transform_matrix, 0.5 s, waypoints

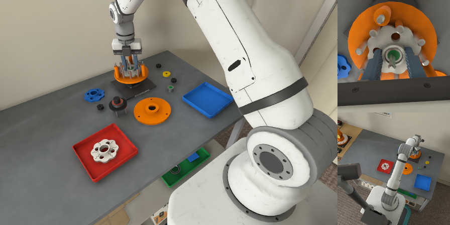R 705 -16 97, 0 0 -100, -55 -83 0, 36. Base. Camera 44 282 541, 55 -43 -72, -61 -80 0
matrix: 0.833 -0.554 0.000 0.705 -0.554 -0.833 -0.005 -0.016 0.003 0.004 -1.000 0.097; gripper: 0.036
base: 0.000 0.000 0.000

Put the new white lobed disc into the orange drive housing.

matrix: 0.840 -0.542 0.004 0.705 -0.543 -0.840 0.001 -0.016 0.003 -0.003 -1.000 0.093; gripper: 0.046
base: 0.001 0.000 0.000
